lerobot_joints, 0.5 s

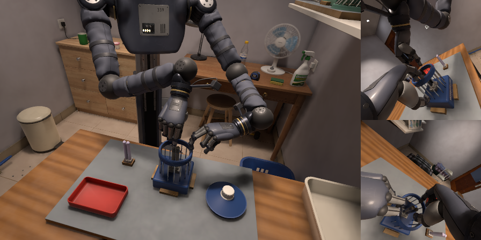R joints 38 -3 -47 90 -12 -110 72, 549 -11 201, 0 0 -100, 84 -55 0, 17, tips 15 24 125, 16 69 126, 6 44 75, -10 40 66, -21 39 59. L joints 40 22 -35 60 105 -77 -88, 556 72 157, -2 -51 -86, 6 86 -51, 49, tips 15 -16 124, 24 -79 125, 6 -81 125, -10 -41 66, -21 -39 59. Torso joints 785. Base. Camera 1008 -162 614, -78 27 -57, 29 96 6
{"right_j1.pos": 37.7, "right_j2.pos": -2.8, "right_j3.pos": -47.1, "right_j4.pos": 90.1, "right_j5.pos": -11.6, "right_j6.pos": -109.8, "right_j7.pos": 71.8, "right_grip.pos": 18, "right_thumb_x.pos": 15.3, "right_thumb_y.pos": 23.9, "right_thumb_z.pos": 124.7, "right_index_x.pos": 15.5, "right_index_y.pos": 68.8, "right_index_z.pos": 125.7, "right_middle_x.pos": 6.3, "right_middle_y.pos": 43.7, "right_middle_z.pos": 74.9, "right_ring_x.pos": -9.9, "right_ring_y.pos": 40.1, "right_ring_z.pos": 66.3, "right_little_x.pos": -21.0, "right_little_y.pos": 39.2, "right_little_z.pos": 59.2, "left_j1.pos": 40.1, "left_j2.pos": 21.5, "left_j3.pos": -35.2, "left_j4.pos": 60.2, "left_j5.pos": 104.5, "left_j6.pos": -77.4, "left_j7.pos": -87.8, "left_grip.pos": 51, "left_thumb_x.pos": 15.1, "left_thumb_y.pos": -15.6, "left_thumb_z.pos": 124.4, "left_index_x.pos": 23.7, "left_index_y.pos": -79.0, "left_index_z.pos": 125.3, "left_middle_x.pos": 5.7, "left_middle_y.pos": -80.6, "left_middle_z.pos": 125.1, "left_ring_x.pos": -9.8, "left_ring_y.pos": -40.5, "left_ring_z.pos": 66.0, "left_little_x.pos": -21.4, "left_little_y.pos": -38.9, "left_little_z.pos": 59.2, "t1.pos": 785.1, "forward.pos": 0.0, "left.pos": 0.0, "turn_left.pos": 0.0}

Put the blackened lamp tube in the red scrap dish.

{"right_j1.pos": 38.1, "right_j2.pos": -2.3, "right_j3.pos": -47.9, "right_j4.pos": 89.7, "right_j5.pos": -10.6, "right_j6.pos": -109.5, "right_j7.pos": 72.7, "right_grip.pos": 12, "right_thumb_x.pos": 15.3, "right_thumb_y.pos": 30.9, "right_thumb_z.pos": 124.7, "right_index_x.pos": 15.5, "right_index_y.pos": 62.8, "right_index_z.pos": 125.7, "right_middle_x.pos": 6.1, "right_middle_y.pos": 43.6, "right_middle_z.pos": 74.6, "right_ring_x.pos": -9.8, "right_ring_y.pos": 40.2, "right_ring_z.pos": 65.8, "right_little_x.pos": -20.7, "right_little_y.pos": 39.2, "right_little_z.pos": 59.1, "left_j1.pos": 40.4, "left_j2.pos": 21.3, "left_j3.pos": -35.6, "left_j4.pos": 59.7, "left_j5.pos": 103.9, "left_j6.pos": -77.3, "left_j7.pos": -87.4, "left_grip.pos": 48, "left_thumb_x.pos": 14.7, "left_thumb_y.pos": -16.0, "left_thumb_z.pos": 124.4, "left_index_x.pos": 23.6, "left_index_y.pos": -76.2, "left_index_z.pos": 125.0, "left_middle_x.pos": 6.6, "left_middle_y.pos": -75.2, "left_middle_z.pos": 125.1, "left_ring_x.pos": -9.8, "left_ring_y.pos": -40.6, "left_ring_z.pos": 65.6, "left_little_x.pos": -21.2, "left_little_y.pos": -38.9, "left_little_z.pos": 59.3, "t1.pos": 782.9, "forward.pos": 0.2, "left.pos": 0.0, "turn_left.pos": 0.0}
